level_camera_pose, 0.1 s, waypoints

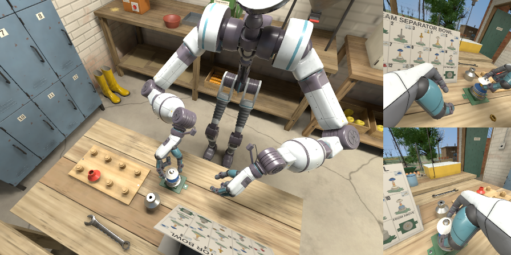R -76 795 354, 20 82 -54, -92 -3 -38, 35, tips 21 19 153, 21 94 155, 9 55 83. L 125 806 309, -64 71 29, 41 0 91, 19, tips 21 -30 153, 22 -85 155, 9 -54 93. Base. Camera 899, 2 79 61, 100 -2 0
R481699338520582446408497462035t500500500i500500500m500500500 L531701327436571529541500591019t500500500i500500500m500500500 B500500500

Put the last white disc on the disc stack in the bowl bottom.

R481704338520582446407497463020t500504500i501496499
